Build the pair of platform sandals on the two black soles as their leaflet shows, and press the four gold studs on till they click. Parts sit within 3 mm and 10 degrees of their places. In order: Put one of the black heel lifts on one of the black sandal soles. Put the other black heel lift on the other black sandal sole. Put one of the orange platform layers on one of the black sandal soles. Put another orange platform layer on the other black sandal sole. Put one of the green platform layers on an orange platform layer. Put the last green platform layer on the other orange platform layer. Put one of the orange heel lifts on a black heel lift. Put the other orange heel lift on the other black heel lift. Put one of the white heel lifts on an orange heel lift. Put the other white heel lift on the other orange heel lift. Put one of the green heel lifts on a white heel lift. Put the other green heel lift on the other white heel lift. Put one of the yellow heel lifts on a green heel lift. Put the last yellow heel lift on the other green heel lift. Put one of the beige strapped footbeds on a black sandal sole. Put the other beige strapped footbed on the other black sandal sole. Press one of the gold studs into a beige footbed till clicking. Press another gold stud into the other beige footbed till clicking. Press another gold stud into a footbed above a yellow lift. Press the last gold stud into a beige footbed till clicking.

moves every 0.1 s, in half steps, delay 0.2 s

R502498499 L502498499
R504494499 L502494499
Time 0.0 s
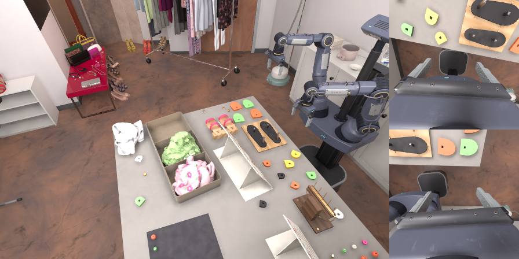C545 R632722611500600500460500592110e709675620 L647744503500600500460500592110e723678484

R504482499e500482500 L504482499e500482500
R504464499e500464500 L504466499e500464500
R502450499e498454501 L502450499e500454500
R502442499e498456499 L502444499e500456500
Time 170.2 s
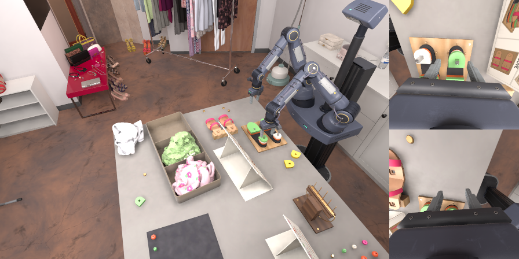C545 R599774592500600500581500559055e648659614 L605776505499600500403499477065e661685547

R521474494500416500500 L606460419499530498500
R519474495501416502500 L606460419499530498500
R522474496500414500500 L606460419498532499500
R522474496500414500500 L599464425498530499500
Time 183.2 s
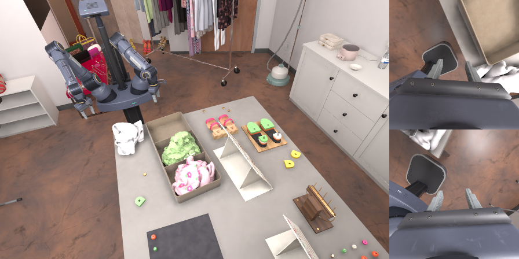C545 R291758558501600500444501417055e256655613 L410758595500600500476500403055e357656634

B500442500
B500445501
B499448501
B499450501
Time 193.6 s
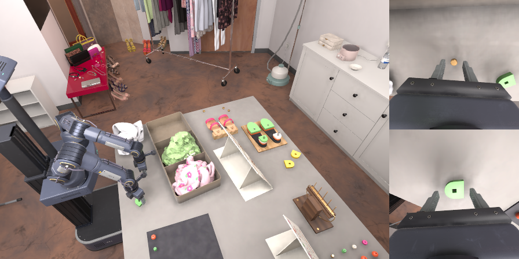C545 R398801412500600500582500443076e361674400 L400800459500600500528500404042e332702466

R498502501499502498460 L498504501500500500460
R498498501499500498500
R496498501500498500460
R498498501500500500460 L499498502499500498468
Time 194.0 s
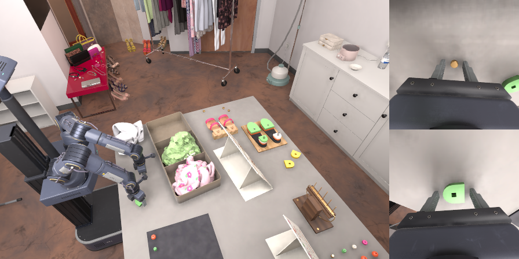C545 R398805412500600500582500442071e363676400 L399805459500600500528500404042e333704466

R499498502500500500490
R499498502500500500490 L496498501500500500500
R499496502500500500490 L496496501
R496480501 L497478503
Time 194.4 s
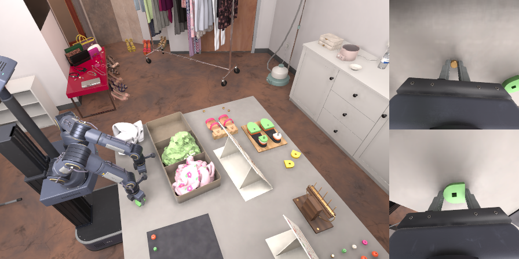C545 R398805412500600500582500443051e363676400 L399805459500600500528500404018e333704466

R498460507500506500500 L494456508
R495438528500528500500 L481430528e474448505
R494424554500552500500 L466414555e462426513
R493422572498570501500 L454406575
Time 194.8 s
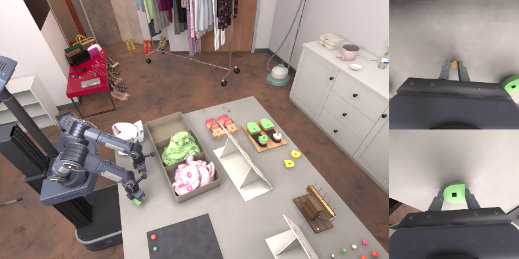C545 R398802412500600500582500442051e361674400 L399802459500600500528500404018e332701466

R494432576498576501500 L448410583
R495434580500582500500 L447408587
R493434579502582499500 L445410588
R493432579502580499500 L445414588e447432542
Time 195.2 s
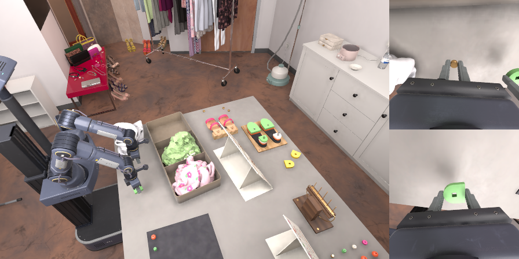C545 R397786425500600499547499412051e353665409 L391782473501600499528499404018e323683472

R493434579500580500500 L443420593e446440544
R495434578500582500500 L439438602e450444551
R495434578500580500500 L433460612e458450557
R495440570500570500500 L430480615e464456558
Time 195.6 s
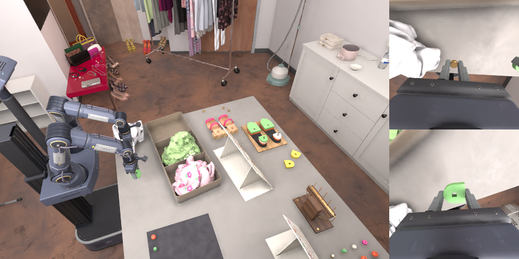C545 R396772442500600500490500401051e345659417 L380764492501600499527499404018e312668481

R494450560500560500500 L429490617e467462561
R495466541502542499500 L429494617e472468562
R497478526502528499500 L429494619e473472566
R499490511500512500500 L430494615e472476564
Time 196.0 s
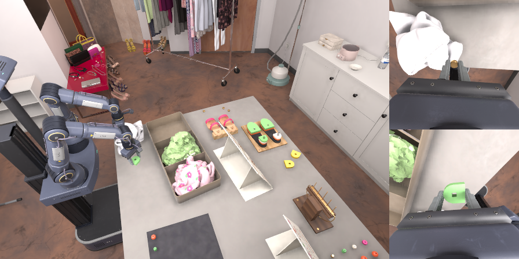C545 R396760456500600499442499418051e341656423 L366759515500600499528499404018e303658494

L430494615e472480564
L437494603e477484558
L444494590e479488551
L462496565e489494534
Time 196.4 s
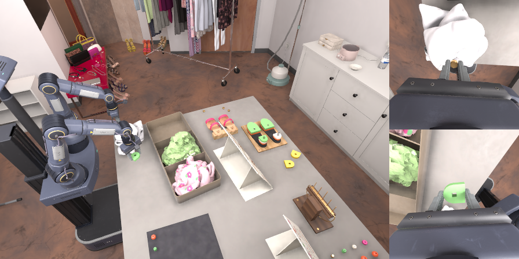C545 R396757460499600500432500426051e340656425 L352758539500600499528499404018e297653509

L476498542
L489498520
hold
hold
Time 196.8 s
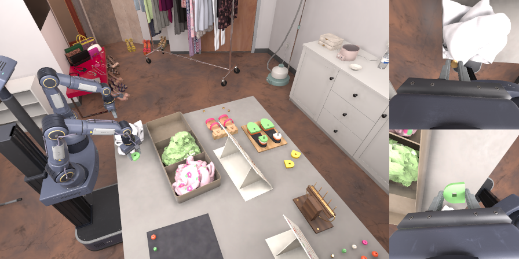C545 R395757460500600500432500426051e340656425 L343757554500600499527499404018e293651517

hold
R498498501
hold
L497498497
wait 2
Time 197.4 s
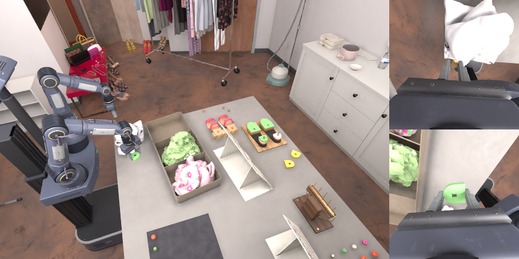C545 R396757460499600500432500426051e340656425 L343757555500600500528500404018e293651518

hold
hold
B498502497
B496507491
B492512483
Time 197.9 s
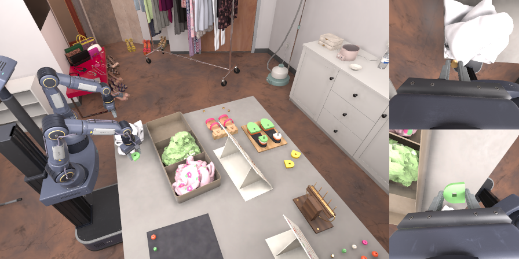C545 R396757460499600500432500426051e340656425 L343757554500600500528500404018e293651517

B489517476
B486521470
L498500501 B483527463
B480532457
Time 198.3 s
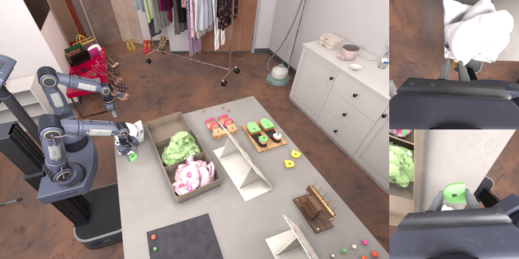C545 R391757458499600500429500429051e334656425 L343757555500600500523500403018e291651520

B478536451
B476539445
B473544439
B471548434
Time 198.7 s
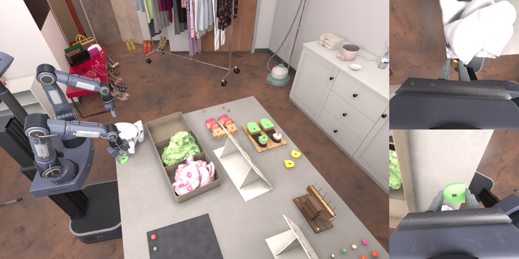C545 R377757454500600500421500439051e317656429 L341757556500600500511500401018e286651528

B469552429
B468555425
B466558421
B466558421
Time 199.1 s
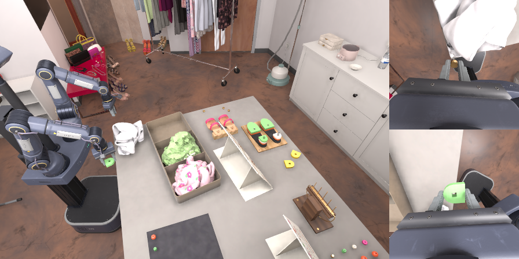C545 R356757451500600500411500455051e292656438 L340757558500600500492500400018e280651541

B464561417
B464563414
B464563414
B463565412
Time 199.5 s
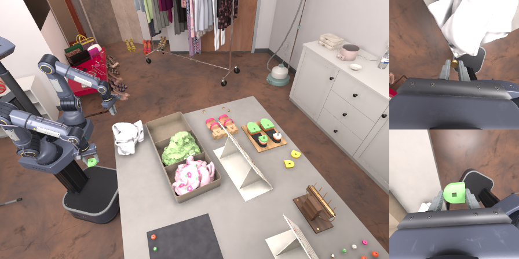C545 R329757453499600500403500477051e264656456 L339757561500600500469500405018e277651559

B463564413
B462565412
B464562416
B465561417
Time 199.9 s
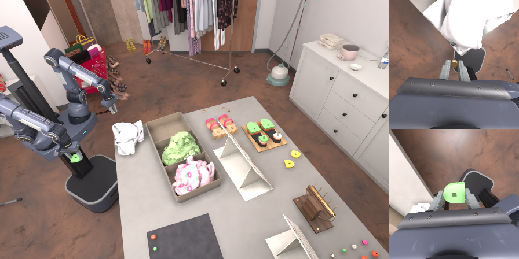C545 R302757463500600500400499503051e239656482 L339757565500600500446500416018e278651578

B465561416
B466558421
B467556424
B468554427
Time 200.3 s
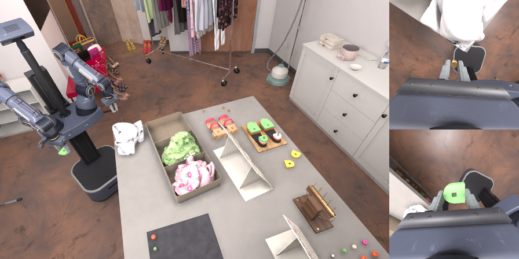C545 R279757479500600500404500527051e222656513 L339757569500600500427500432018e284651596

B470550432
B472546436
B475542442
B477537449
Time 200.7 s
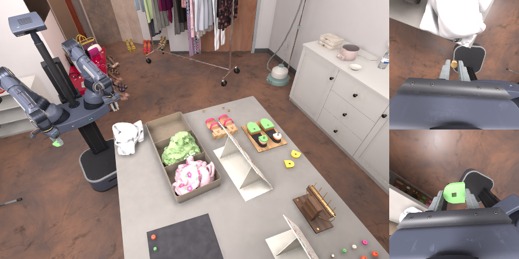C545 R262757497500600500412500547051e214656542 L340757572500600500414500449018e292651610

B479534453
B482529460
B485524466
B488519473
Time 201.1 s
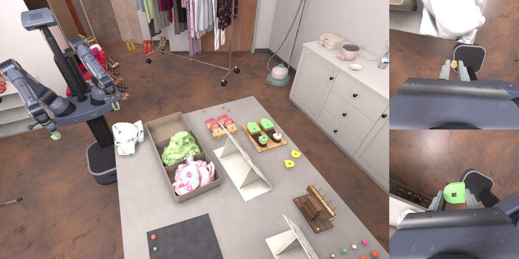C545 R253757512500600500420500560051e212656564 L342757574500600500407500463018e300651619

B490515480
B493509487
B497504494
hold
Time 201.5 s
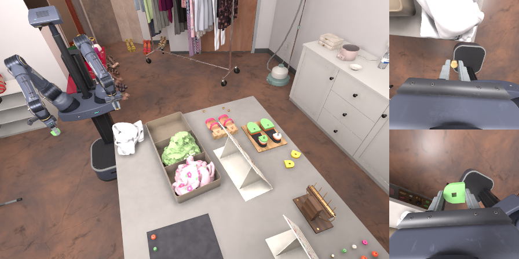C545 R249757520500600500425500566051e213656576 L343757574500600500404500471018e305651624

hold
hold
hold
hold
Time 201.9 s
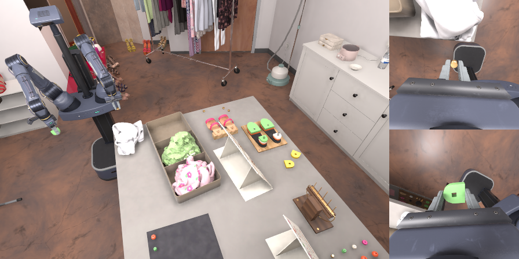C545 R248757522500600501426499567051e213656577 L343757574500600500404500472018e306651624

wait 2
B500501500
B499504499
B498508499
B497512498
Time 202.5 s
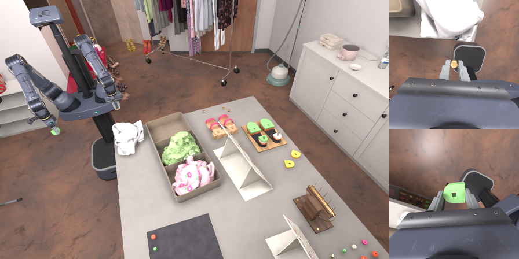C545 R248757522500600501426500567051e213656577 L343757574500600500404500472018e306651624

B497516498
B496519497
B495523496
B494526496
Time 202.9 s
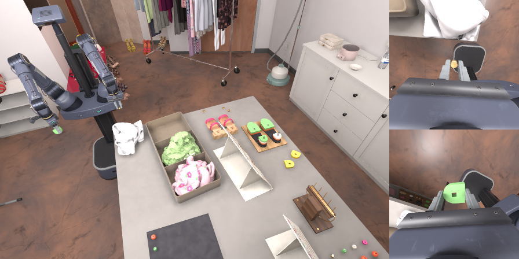C545 R252757524500600501426500568051e217656580 L346757576500600500404500473018e310651627

B494529496
B493533495
B492537494
B492540494
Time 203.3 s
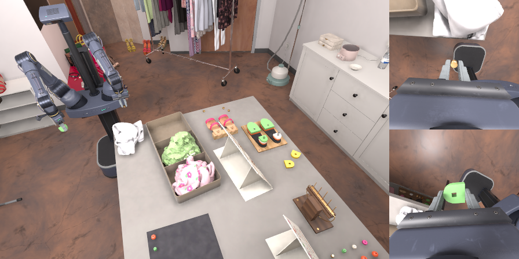C545 R259757529500600501427500568051e226656586 L354757580500600500404500473018e319651631

B491543494
B490546493
B490548493
B490551492
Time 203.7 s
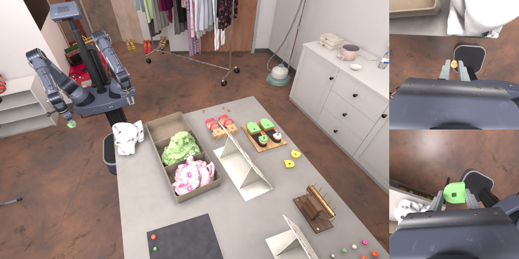C545 R273757538500600501428500570051e240656594 L369757587500600500403500475018e334651638

B489554492
B488556491
B487560491
B487563490
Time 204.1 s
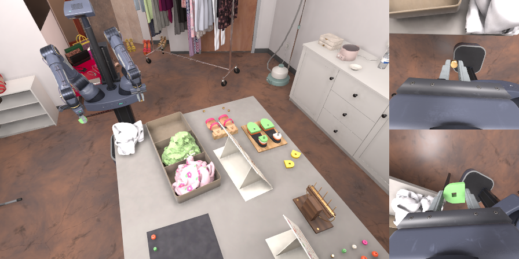C545 R290757548500600501430500571051e257656605 L387757595500600500403500477018e353651647

B487565490
B486566490
B486566490
B485570490
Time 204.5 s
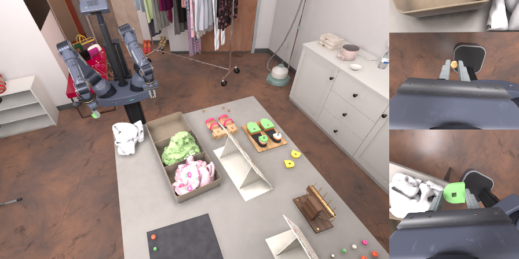C545 R310757560500600501432500573051e280656618 L409757605500600500402500480018e376651657

B485571490
B485572489
B485573488
B485574489
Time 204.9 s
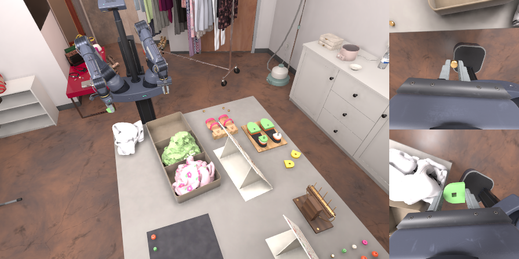C545 R334757573500600501434500575051e305656632 L434757614500600500401500483018e403651668

B484576489
B484576489
B484576488
B485577488
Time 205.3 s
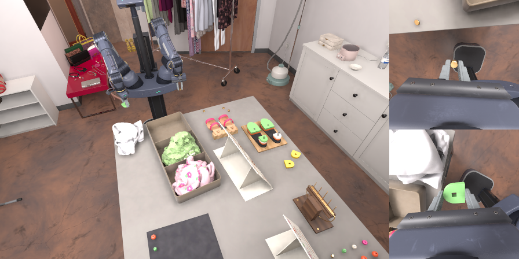C545 R356757584500600501436500577051e333656646 L457757623500600500401500486018e432651679

B485576488
B484577489
B484576489
B484576488
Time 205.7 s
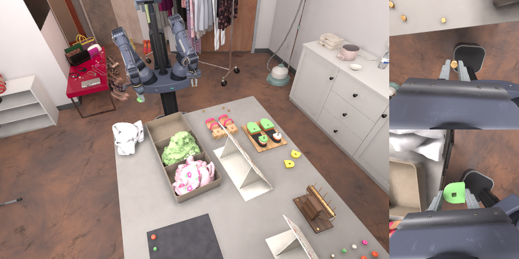C545 R387757598500600501440500580051e363656659 L490757633500600500400500490018e462651688

B484577488
B485575489
B485574489
B485572489
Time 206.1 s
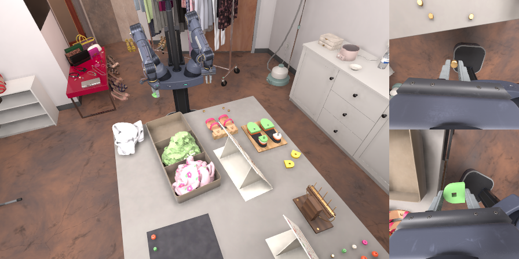C545 R415757610500600501442500582051e392656671 L518757641500600500400500493018e493651697

B485573489
B485572489
B485569490
B486568490
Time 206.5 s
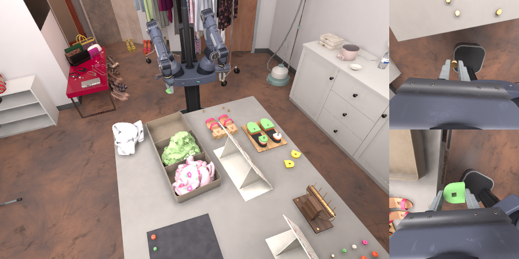C545 R441757620500600501445500584051e421656682 L546757647500600500400500497018e522651705

B487566490
B487562490
B487562490
B487559491
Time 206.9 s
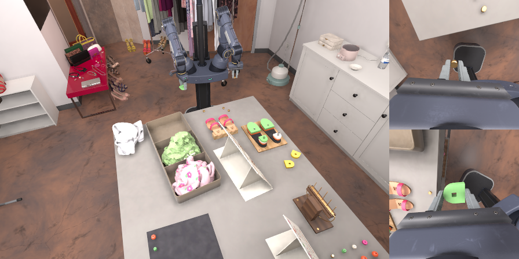C545 R467757628500600500448500585051e448656691 L572757653500600500400500500018e550651711

B488557492
B489553492
B490551492
B490547493
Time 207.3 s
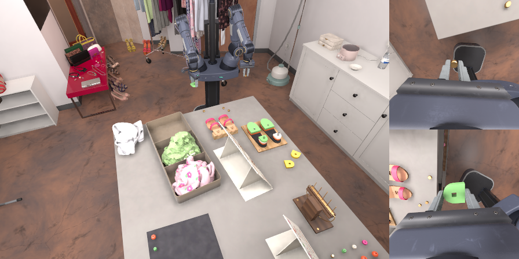C545 R486757634500600500450500586051e472656699 L592757656500600500400500502018e574651716

B490546493
B491542494
B492539494
B492536495
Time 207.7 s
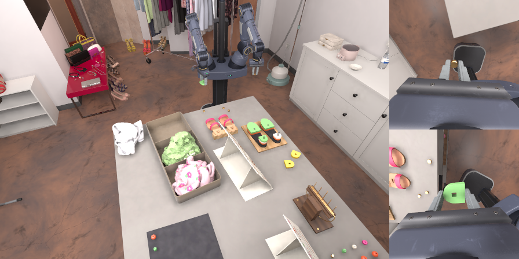C545 R507757640500600501452499588051e492656704 L614757660500600500400500505018e594651719

B493533495
B494529495
B495526496
B495522497
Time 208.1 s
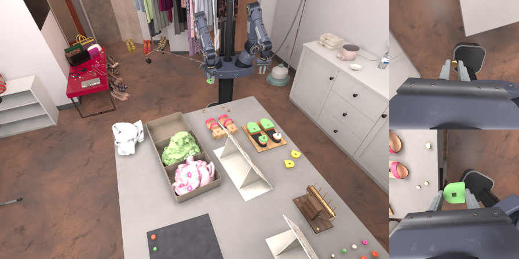C545 R521757644500600501453500588051e506656708 L628757662500600500400500506018e609651721

B496519497
B497515498
B498511498
B498507499
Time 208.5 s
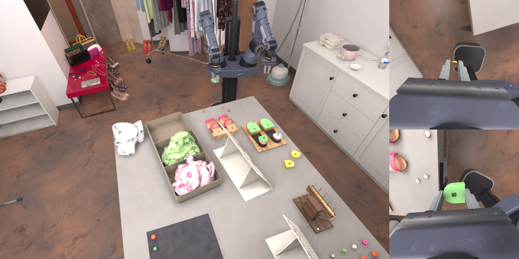C545 R529757646500600501454499589051e516656710 L636757662500600500400500507018e619651722

hold
hold
hold
hold
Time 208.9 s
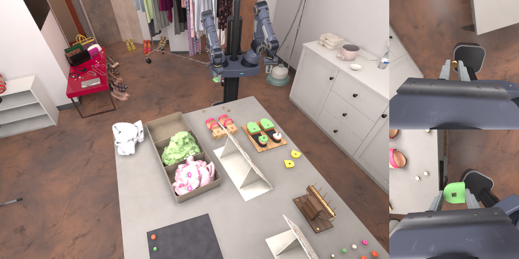C545 R533757647500600501454499589051e519656711 L640757663500600500400500508018e622651723

hold
hold
B501504498
B502511496
B504519493
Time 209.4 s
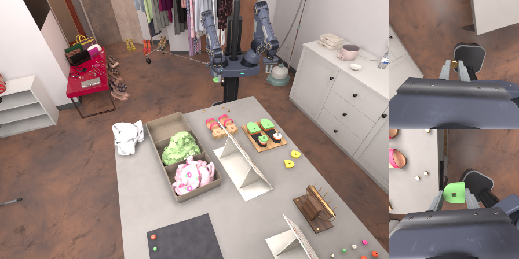C545 R533757647500600501454500589051e519656711 L639757663500600500400500508018e622651723

B505526490
B507532487
B508539484
B509544482
